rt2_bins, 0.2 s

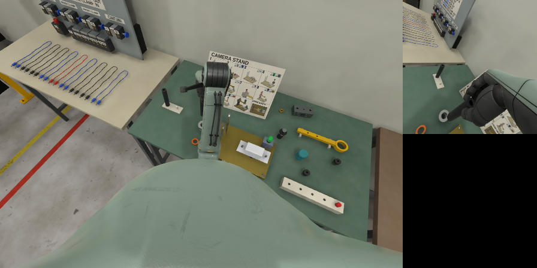R 619 -44 335, 1 0 -100, 100 7 1, 18, tips 20 36 149, 31 72 151, 8 74 150, -13 52 67. Base. Camera 97 -5 942, 49 -3 -87, -6 -100 0

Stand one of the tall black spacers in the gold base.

0 123 93 141 129 127 123 247 128 128 128 128 128 128 128 128 128 128 128 128 128 128 128
